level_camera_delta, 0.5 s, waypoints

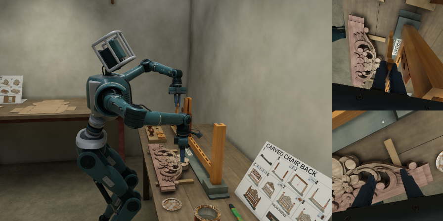R 95 579 1182, 1 100 0, -1 0 -100, 50. L 85 410 1627, 4 97 -25, 98 0 18, 9. Base. Camera 1419, 1 27 96, 100 -2 0

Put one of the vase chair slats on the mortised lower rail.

R500500500500500500500 L567510396500500500491
